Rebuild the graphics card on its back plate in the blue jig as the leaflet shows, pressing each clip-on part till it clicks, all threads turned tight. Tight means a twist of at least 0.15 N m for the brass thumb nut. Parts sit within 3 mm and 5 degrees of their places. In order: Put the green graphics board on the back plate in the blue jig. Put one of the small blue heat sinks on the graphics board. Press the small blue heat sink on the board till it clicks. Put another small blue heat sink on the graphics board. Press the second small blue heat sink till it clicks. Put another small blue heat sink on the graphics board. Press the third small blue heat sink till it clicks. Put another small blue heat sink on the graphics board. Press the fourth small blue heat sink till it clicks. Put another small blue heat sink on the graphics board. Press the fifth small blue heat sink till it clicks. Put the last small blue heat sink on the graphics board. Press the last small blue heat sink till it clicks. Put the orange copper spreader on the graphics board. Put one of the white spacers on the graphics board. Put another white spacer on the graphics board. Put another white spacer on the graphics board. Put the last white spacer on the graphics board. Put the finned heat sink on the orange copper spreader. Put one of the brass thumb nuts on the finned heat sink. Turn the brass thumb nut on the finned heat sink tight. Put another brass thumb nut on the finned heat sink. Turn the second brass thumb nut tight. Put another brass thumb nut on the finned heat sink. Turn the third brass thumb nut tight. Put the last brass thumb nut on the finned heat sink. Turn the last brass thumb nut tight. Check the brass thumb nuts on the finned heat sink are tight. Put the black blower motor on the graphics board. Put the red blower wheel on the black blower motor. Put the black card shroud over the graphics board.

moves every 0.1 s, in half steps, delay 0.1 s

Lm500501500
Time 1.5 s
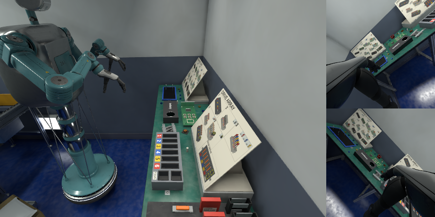C531 R421602473500600500599500510096t515488623i521606624m504606625e393564397 L402600568500600500400500490096t515512623i521394624m504394625e327595594

R500492491 Lt500494501i500506501m500506500
R499482480500502500500 Lt500489501i500511501m500512500
R497470468500504500500 Lt500489501i500512501m500512500
R496462457500506500500 Lt500487500i500512500m500512500
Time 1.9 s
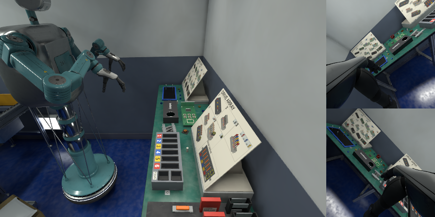C531 R421599470500600500600500509096t515488623i521606624m504606625e393563396 L402600568500600500400500490087t515504624i521403626m504402625e327595594

R497454450500508500500 Lt500488500i500511500m500512500
R496448444500508500500 Lt500488500i500511500m500512500
R496442437500508500500 Lt500487500i500511500m500512500
R496438432500508500500 Lt500488500i500512500m500512500
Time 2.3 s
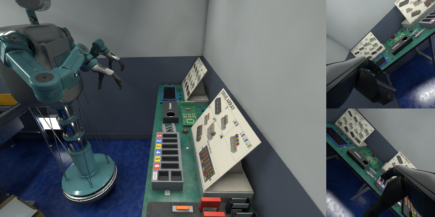C531 R420589459500600500600500504096t515488623i521606624m504606625e390558388 L402600568500600500400500490059t515490624i521416626m504416625e327595594

R495434429498510501500 Lt500490500i500512500m500512500
R493432425498510501500 Lt500491500i500512500m500512500
R494428422498510501500e454442445 Lt500491500i500513500m500512500
R495428421500512500500e446442444 Lt500490500i500506500m500505500
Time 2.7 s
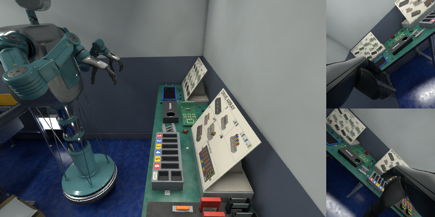C531 R419573442500600500600500496096t515488623i521606624m504606625e380545373 L402600568500600500400500490029t515477625i521433626m504433626e327595594

R494426420500512500500 Lt500491500i500505500m500505500
R494426420500512500500 Lt500495499i500505499m500503499
R494426420498510501500 Lt501487496i499512497m500508498
R495428421499510503500 Lt500499500i500502500m500501500
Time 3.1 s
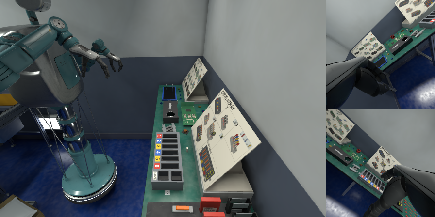C531 R418560427500600500599500489096t515488623i521606624m504606625e371537366 L402600568500600500400500490016t515469624i521439625m504437625e327595594

R494430424501510502500 Lt500492498i500504498m500502499
R495432426500510500500 Lt499505502i501494501m500497501
R495438430499510498500
R496442435500510500500
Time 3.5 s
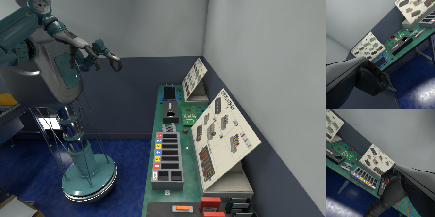C531 R417544410500600501598500481096t515488623i521606624m504606625e357530360 L402600568500600500400500490012t515466624i521440625m504439625e327595594

R495446442498508501500 Li500498501
R496452448498506501500
R498460456500506500500
R499468462500506500500
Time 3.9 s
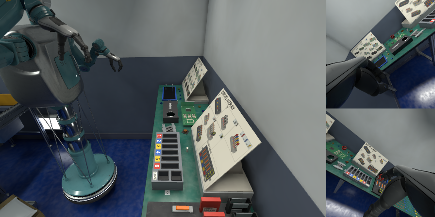C531 R416534400500600500597500477096t515488623i521606624m504606625e354528359 L402600568500600500400500490015t515468624i521438625m504438625e327595594

R499478476
hold
hold
hold
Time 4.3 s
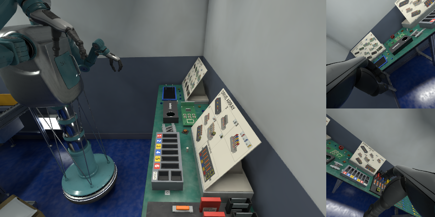C531 R416531396500600500597500475096t515488623i521606624m504606625e354528359 L402600568500600500400500490015t515468624i521438626m504438625e327595594

R500500500
L503500494498500501500
L507500483494502501500e509498495
L512500471489504501500e516498496
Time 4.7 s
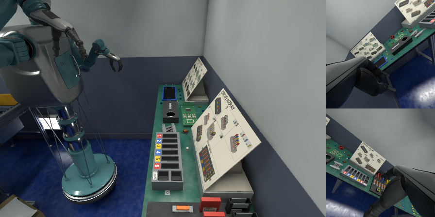C531 R415530396500600500597500475096t515488623i521606624m504606625e354528359 L403600567500600499400500490015t515468624i521438626m504438625e328595593

L517498460485506501500e524500494
L523496448483506502500e536502491
L524492438479508504500e544500489
L525488426476510506500e552496487
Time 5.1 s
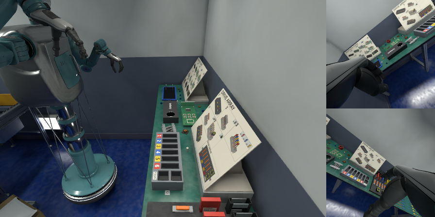C531 R415530396500600500597500475096t515488623i521606624m504606625e354528359 L406599558498599489400497494015t515468624i521438626m504438625e333595592

L524484416475512508500e558494486
L525480408475514508500e566490484
L521476401474516511500e570484482
L516472395476518515500e576478481
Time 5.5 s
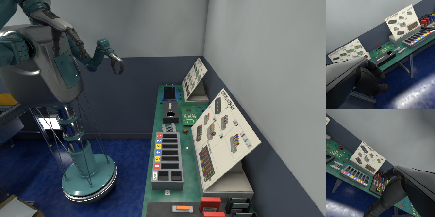C531 R415531396500600500597500475096t515488623i521606624m504606625e354527359 L411595539490596472401491504015t515468624i521438626m504438625e345594589

L508468394478518518500e579470479
L501466394482518521500e583464477
L493464395487518523500e585454476
L487464401492516524500e586444474
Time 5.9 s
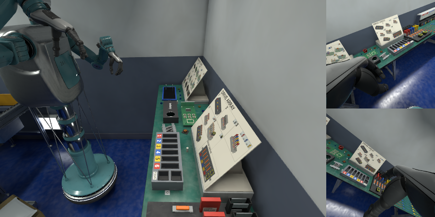C531 R416531396500600500597500475096t515488623i521606624m504606625e354528359 L412588517473588462404479519015t515468624i521438626m504438625e362588584

L482466408499514528500e583434473
L477470417506510529500e579424470
L475474430513506529500e575416470
L477480442519500528500e568408470
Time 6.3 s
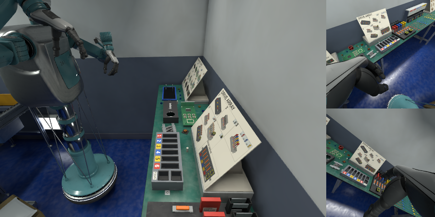C531 R416530396500600500597500475096t515488623i521606624m504606625e354527359 L407582498453581466412460527015t515468624i521438626m504438625e380574578

L480484456525494526500e560400469
L486488469530488523500e551394469
L494490483535480520500e543388469
L502490495538474516500e533384467
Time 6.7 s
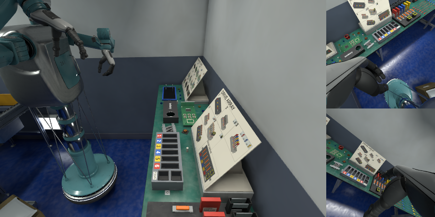C531 R416531396500600500597500475096t515488623i521606624m504606625e354528359 L402578490439577480421439508015t515468624i521438626m504438625e395548570

L512488505540466511500e522386464
L521484514539460507500e512388462
Re497500499 L529480521538454500500e501390468
L535474529537450497500e493396470
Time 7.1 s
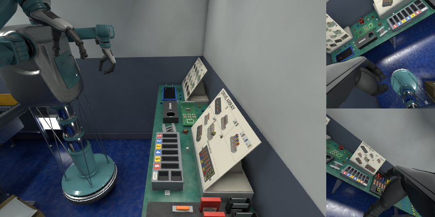C531 R416531396500600500597500475096t515488623i521606624m504606625e354527359 L405576492438577485427437474015t515468624i521438626m504438625e397530565

L543466534534448491500e486400469
L546460537531446486500e478402471
L548454536528446484500e472406467
L546448537522448482500e469416471
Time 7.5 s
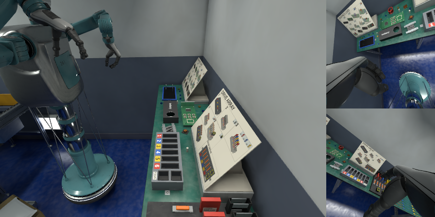C531 R416531396500600500597500475096t515488623i521606624m504606625e354528359 L416568500453586482444454431015t515468624i521438626m504438625e393504557

L545442535518450479500e466424473
L543440536515452477500e467434475
L539440532512454476500e464442478
L534440530509460478500e466450482
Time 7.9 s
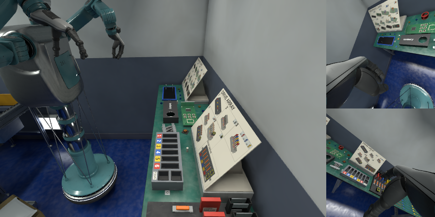C531 R416531396500600500597500475096t515488623i521606624m504606625e354528359 L426556507474594478467470411015t515468624i521438626m504438625e386490552

L527444526506464481500e468456483
L523450522504470482500e472464485
L518456518503476485500e476472488
L514466513503482487500e481480490
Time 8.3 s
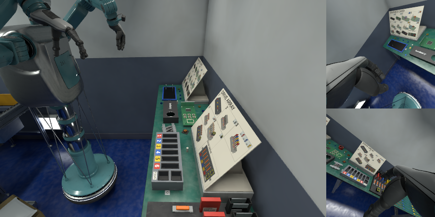C531 R416531396500600500597500475096t515488623i521606624m504606625e354528359 L431546512490597477483476405015t515468624i521438626m504438625e381484550

L510476511503486492500e487486493
L505486506500492496500e494492497
hold
hold
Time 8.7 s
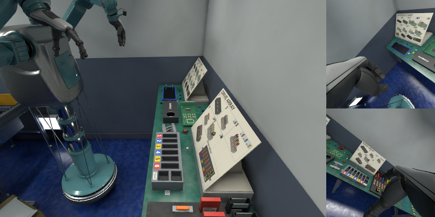C531 R416531396500600500597500475096t515488623i521606624m504606625e354528359 L433542513497597477490477403015t515468624i521438626m504438625e378480548

hold
B503500500
B511502502
B522504503
B534506505
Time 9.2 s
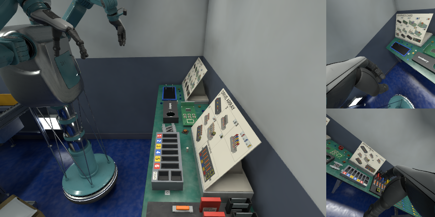C531 R417530396500600500597500475096t515488623i521606624m504606625e356528360 L434541514498597477490477403015t515468624i521438626m504438625e380480549

B544507506
B552509508
B559510509
L501500502 B563511509
